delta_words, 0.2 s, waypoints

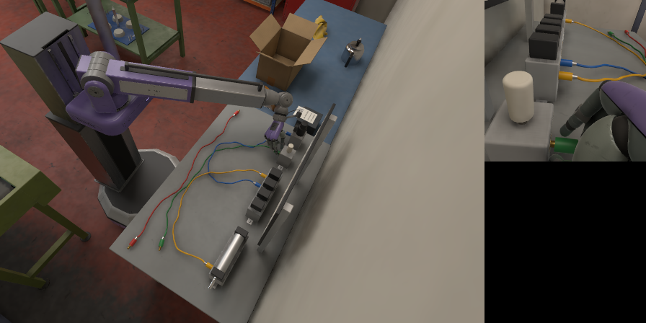R 281 1060 709, 36 85 -38, -71 0 -70, 9, tips 13 29 121, 15 69 123, 6 36 87, -8 31 78, -18 32 70. Base. Camera 1126, 8 86 51, 100 -10 0

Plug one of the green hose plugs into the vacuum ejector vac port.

R left 4 down 2 away 1 tipnear 1 ccw 3 tipright 1 open 5t502495502i500500500m500500500r500500500l501500500 B500500500
